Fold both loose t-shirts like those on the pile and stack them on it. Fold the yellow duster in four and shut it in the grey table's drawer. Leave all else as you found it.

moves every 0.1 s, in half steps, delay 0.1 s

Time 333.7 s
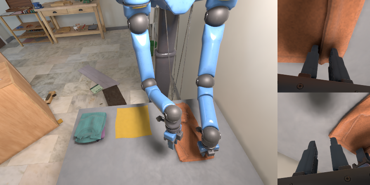C548 R533678314509597477562513578028e506647400 L585708311518598494598483507024e590639392

hold
L500500500500500500492
hold
L499498499
hold
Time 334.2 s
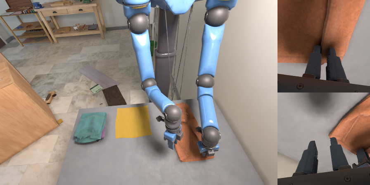C548 R533678314509597477562513578028e506647400 L585709311518598494598483507016e590639392

L499500501500500500495
L499500501
hold
hold
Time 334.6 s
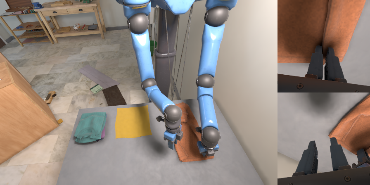C548 R533678314509597477562513578028e506647400 L584709311518598494598483507011e590639392

L500500500500500500497
L497500500500500500497
hold
hold
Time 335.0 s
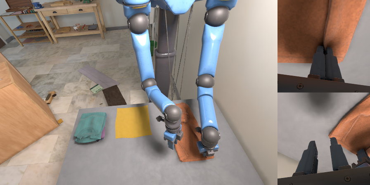C548 R533678314509597477562513578028e506647400 L584709311518598494598483507005e590639392

L500498500500500500495
hold
L500500500
hold
hold
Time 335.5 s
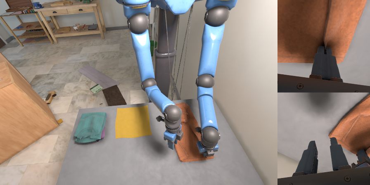C548 R533678314509597477562513578028e506647400 L584709311518598494598483507002e590639392

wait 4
L497492500
L494484500
L492478500
L486478499
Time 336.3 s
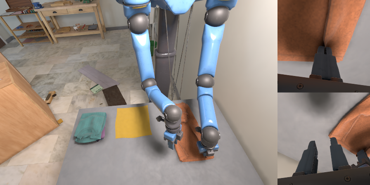C548 R533678314509597477562513578028e506647400 L583706311518598494598483507002e589639392

L482484498
L479492497
L478496496
L475500496499500499500
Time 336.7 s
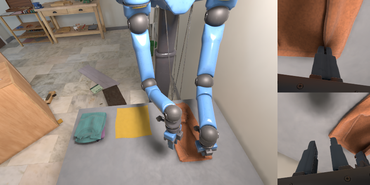C548 R533678314509597477562513578028e506647400 L579704310518598494598483507002e587637391

L476506497
L480512499500500497500
L487514498
L492514500
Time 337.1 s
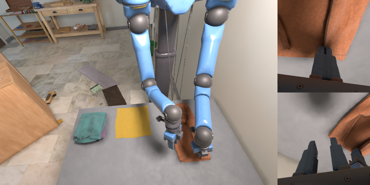C548 R533678314509597477562513578028e506647400 L574705310519598494598481507002e585635389

L494508500
hold
hold
hold
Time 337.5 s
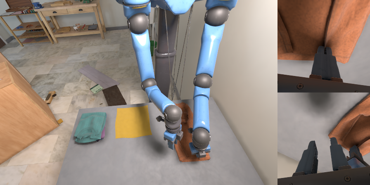C548 R533678314509597477562513578028e506647400 L573707309519598494598481507002e584635388

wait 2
L503496500500500500522
L506494500
L503496500
hold
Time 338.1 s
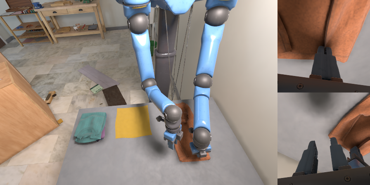C548 R533678314509597477562513578028e506647400 L574706309519598494598481507020e585635389

hold
hold
hold
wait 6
R500500500500498500504 L501476501500504500508
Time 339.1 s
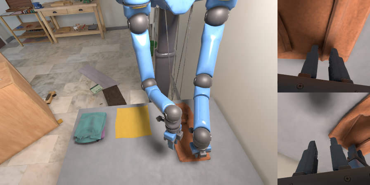C548 R533678314509597477562513578028e506647400 L574706309519598494598481507024e585635388

R500500500503494500500 L503454500500508500500
R501498501503488500500 L506452500500518503500
R503498500504486499500 L508462500503528506500
R506502497504484499500 L511470501503532506500
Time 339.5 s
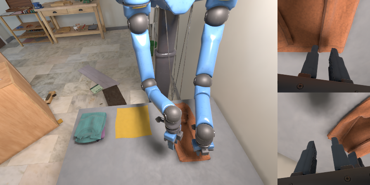C548 R534678314511597480556511582032e506647398 L575697309516598492598483493032e586638391

R507504493504482499500 L513476499503534506500
R509504492504482499500 L514482498503534506500
R512504492506484500500 L514484495504536507500
R513504491506484500500 L516488497504536507500
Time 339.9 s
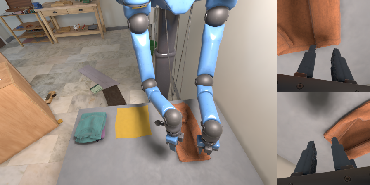C548 R536679312513598485544508589032e507644395 L578693309509599491594489467032e590639392

R513504491504482499500 L514488498503534506500
R513506491504482499500 L513490499503534506500
R513506491504484499500 L511490498503536506500
R515506492504484499500 L509490498503536506500
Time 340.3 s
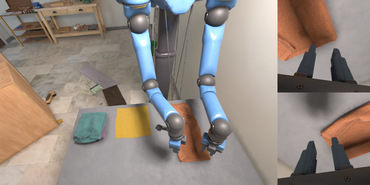C548 R539681310515598490532504595032e508641390 L581690308502600491582494443032e593639392

R515504492504484499500 L507490496503534506500
R515504492506484500500 L506492497503534506500
R515504492506484500500 L506492497503534506500
R515506492504486499500 L506490497501536507500
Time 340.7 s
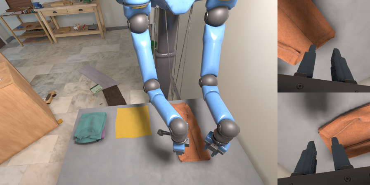C548 R542682308516599497520500598032e510638386 L582689308495600494564498423032e595638391

R515504492503486500500 L506490497502536509500
R517504492503486500500 L506490497504534507500
R517506492504486499500 L503492497503534506500
R517506492504486499500 L503494497503536506500
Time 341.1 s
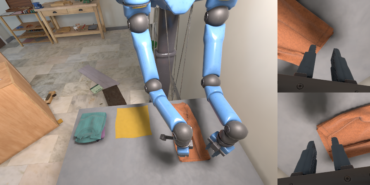C548 R546683306517599501509497600032e512634381 L583687307488599498541503409032e597636388

R517506492504486499500 L504494496503536506500
R520506493504484499500 L503494497503534506500
R519504494503486500500 L502494496503532506500
R514502495501490499500 L500496497503528506500
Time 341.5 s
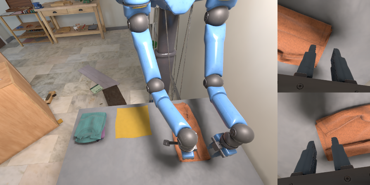C548 R550685305517598506498494600032e515629377 L584686306484599503515506401032e598633384

R510502496501492499500 L500496500501520504500
L500498500500510503500
hold
R500498500500500500500
